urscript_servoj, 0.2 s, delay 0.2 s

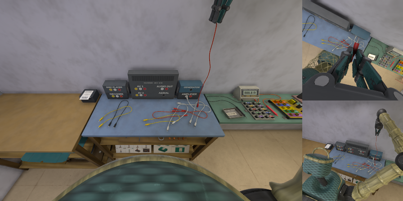R joints 156 36 41 86 -45 -92 21, 717 -297 618, 10 0 -100, 15 -99 1, 11. Torso joints 583. Base. Head 0 46. Camera 131 -1 682, 70 0 -72, 0 -100 0
servoj([2.7291, 0.6309, 0.7237, 1.4944, -0.7859, -1.5980, 0.3594])
rq_move(230)
set_torso([0.583])
set_base([0.000, 0.000, 0.0000])
set_head([-0.0029, 0.8009])

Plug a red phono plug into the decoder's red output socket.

servoj([2.6583, 0.4715, 0.7712, 1.5128, -0.7147, -1.4729, 0.5361])
rq_move(255)
set_base([0.000, 0.000, -0.0001])
